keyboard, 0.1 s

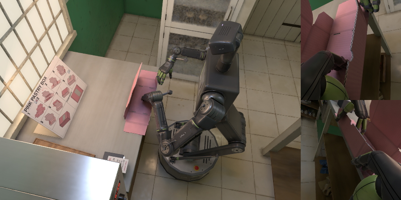R 170 1274 1048, -2 95 -32, -67 -25 -70, 96, tips 15 -12 123, 21 105 124, 4 106 125, -12 107 121, -27 104 102. L 60 1261 821, 5 99 -11, 41 -12 -90, 96, tips 15 12 123, 21 -101 126, 4 -106 125, -13 -107 122, -28 -103 103. Base. Camera 2075, 4 83 56, 100 -4 0

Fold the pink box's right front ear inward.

R> a17 r3 s1 i2 q2
